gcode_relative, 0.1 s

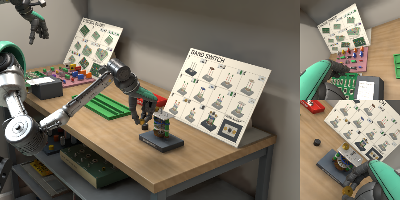R 150 -664 973, 0 0 -100, 88 -47 0, 13, tips 15 33 124, 24 61 125, 6 62 125, -10 42 56, -22 41 51. L 506 -66 1128, 0 0 -100, -100 0 0, 96, tips 15 12 123, 21 -106 124, 4 -106 125, -13 -107 122, -28 -104 102. Base. Camera -1091 -1107 1525, 89 30 -34, 32 -95 1

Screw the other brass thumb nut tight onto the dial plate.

T1 G91 G1 X15.6 Y-10.6 Z7.5 A0.0 B0.0 C5.5 S0.0
T1 M100 (thumb) 0.3 2.0 -0.5
T1 M100 (index) 0.0 -1.4 -0.1
T1 M100 (middle) 0.1 -1.1 -0.4
